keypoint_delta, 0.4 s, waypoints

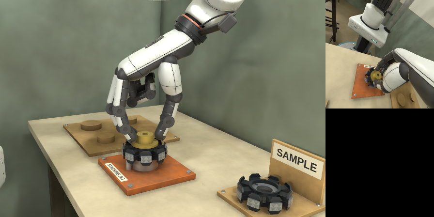R -28 205 611, 0 100 0, -100 0 -9, 32, tips 21 40 176, 34 94 178, 9 93 178, -14 60 81, -31 58 73. Camera 290, 1 26 97, 100 -2 0

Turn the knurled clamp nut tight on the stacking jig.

R500499501496500523502500474t501498500i500500500m500502500r500497511l501497510
